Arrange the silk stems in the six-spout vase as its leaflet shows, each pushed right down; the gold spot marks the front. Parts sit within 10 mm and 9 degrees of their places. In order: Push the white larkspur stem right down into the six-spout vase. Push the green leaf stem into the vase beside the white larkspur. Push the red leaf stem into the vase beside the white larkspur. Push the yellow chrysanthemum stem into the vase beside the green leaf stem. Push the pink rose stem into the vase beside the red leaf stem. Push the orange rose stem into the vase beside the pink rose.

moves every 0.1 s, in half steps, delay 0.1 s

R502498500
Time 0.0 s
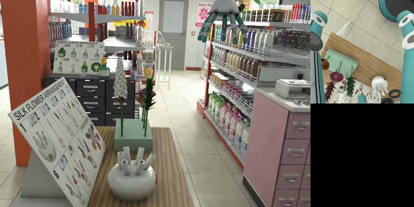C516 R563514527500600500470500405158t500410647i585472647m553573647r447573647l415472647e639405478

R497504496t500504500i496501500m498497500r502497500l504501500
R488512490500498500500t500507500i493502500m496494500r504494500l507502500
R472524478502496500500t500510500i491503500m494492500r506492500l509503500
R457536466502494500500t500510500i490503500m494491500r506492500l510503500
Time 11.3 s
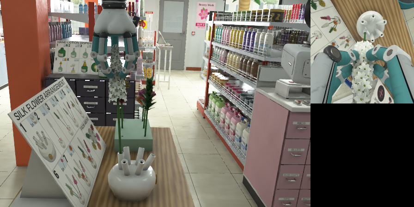C516 R477532428503600502517502401032t500478647i523493646m514520647r485520646l479493646e565427450

Rt500510496i487507493m490487493r510489493l513502494
R504504501t500503499i496502498m497496498r504496498l505501498
R504502501t500499500i501500500m501500500r500501500l499500500
R504500501
R504496501t500499500i501500500m500501500r500501500
R504482501m500501500l500499500
R502464502t500497500i503499500m501502500r498502500l498499500
R498440502t500492499i507498499m504505499r496505499l493497499
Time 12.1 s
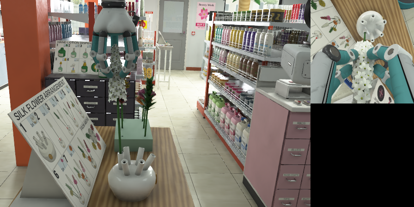C516 R477530428503600503517502401037t500476647i525492647m516522647r484522647l477493646e566426451

R496422503500502500500t500489499i509497500m505507499r494508499l490496500
R495426505498510502500t500488500i511496501m506509500r493509500l488496501
R491438509497520505500t500490500i510497501m506508500r494509501l489496501
R494454517495528505500m504505500r496505500
